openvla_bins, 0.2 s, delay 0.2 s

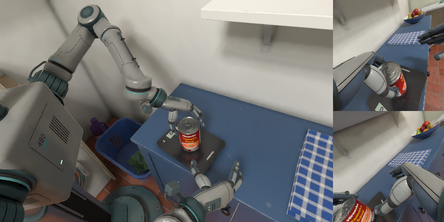R 135 150 487, 15 -42 89, 98 -1 -17, 93, tips 15 -10 122, 22 104 119, 3 105 123, -13 105 120, -28 102 98. L 74 60 606, 30 84 45, -95 32 3, 72, tips 14 -8 123, 21 -99 120, 4 -91 123, -12 -91 120, -28 -92 103. Camera 600, -15 -68 -72

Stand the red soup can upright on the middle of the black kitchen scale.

128 128 128 128 128 128 255 128 128 128 128 128 128 128 128 128 128 128 128 128 128 128 128 130 130 128 128 128 154 128 128 128 128 128 128 128 128 128 128 128 128 128 128 128
